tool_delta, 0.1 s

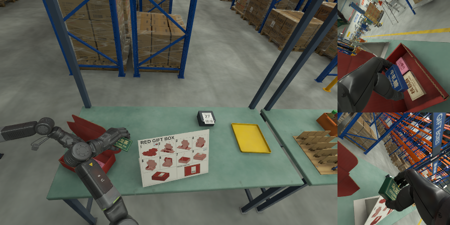R -166 667 447, 39 88 28, 35 -42 84, 51, tips 15 12 124, 21 78 125, 4 78 125, -12 78 122, -27 75 109. L -444 881 511, 9 98 19, -92 1 39, 82, tips 15 1 125, 20 -99 126, 5 -93 126, -13 -93 122, -28 -94 107. Base. Camera 1014, 7 71 70, 100 -9 0

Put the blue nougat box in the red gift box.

R500500499500500500485t500519497i500490499m500494499r500496499l500500500 L498500509499500500485t499485501i500503501m500506500r500502500l500500500 B500500500
